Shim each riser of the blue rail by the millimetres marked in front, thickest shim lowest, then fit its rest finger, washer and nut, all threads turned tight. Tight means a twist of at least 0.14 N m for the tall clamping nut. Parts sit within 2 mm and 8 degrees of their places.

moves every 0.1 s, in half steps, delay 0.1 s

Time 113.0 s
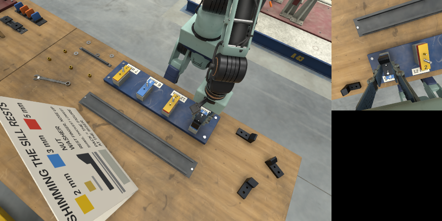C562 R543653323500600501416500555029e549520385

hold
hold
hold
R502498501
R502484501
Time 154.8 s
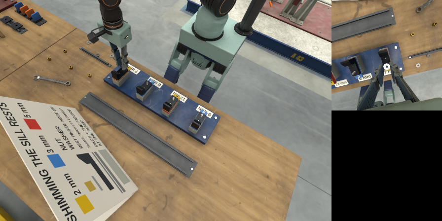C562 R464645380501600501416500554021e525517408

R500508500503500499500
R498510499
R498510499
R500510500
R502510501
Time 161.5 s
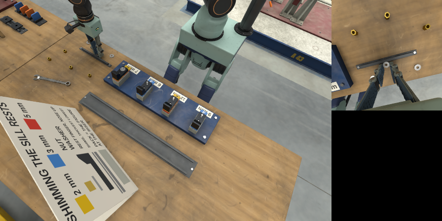C562 R428669417501600501416500554021e492538417

R515456489
R532440475503500499500
R557438452503500497500
R576444434504500495500
R586448426507500494500
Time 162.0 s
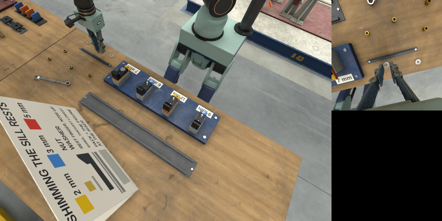C562 R437656409501600502416500554021e505527413

R591450423507500494500
R591456423507500494500
R594460422505500493500
R594472420505500493500
R595484419505500493500
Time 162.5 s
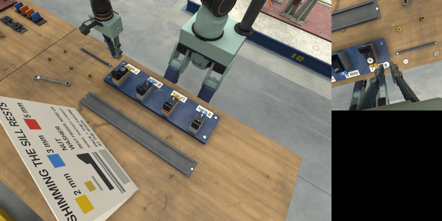C562 R461643389505600508416499554021e524518407

R598494418507500494500
R596500417507500494500
R588508426504500495500
R576512434502500494500
R550514458502500496500
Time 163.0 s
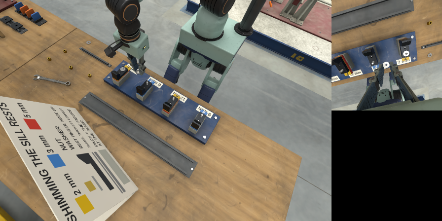C562 R488643366508599514416499554021e532517401

R527514477
R509510493
R501504498
hold
hold
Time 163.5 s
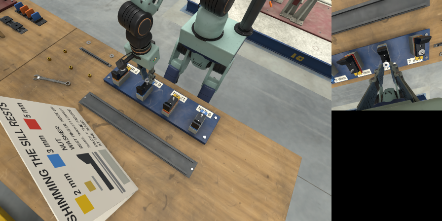C562 R492645363509598515416500554021e532517399

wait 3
R500502500
R500506500
R500508500
R500510500
R500510500
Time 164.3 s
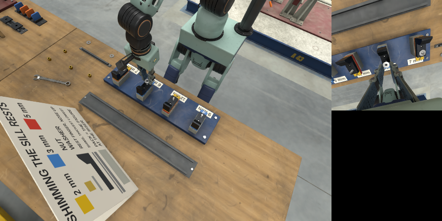C562 R492647363509598515416500554021e531518399

R500510500
R500510500
R500510500
R500510500
R500510500
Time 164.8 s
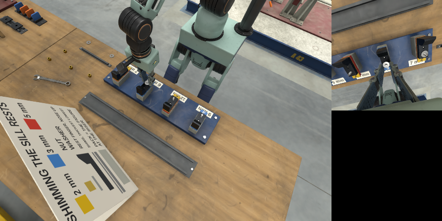C562 R492650363509598515416500554021e530519397

R500510500
R500508500
R500500500
hold
hold
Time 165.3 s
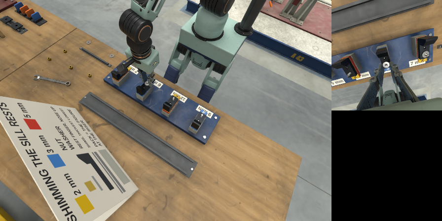C562 R492650363509599515416500554021e530519397

hold
hold
hold
R500500500500500500512
hold
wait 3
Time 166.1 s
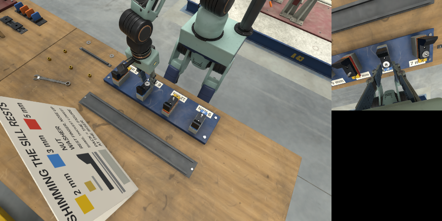C562 R492650363509599515416500554033e530519397

R499492502
R497482503
R483472515
R464466533
R441472551497502501500
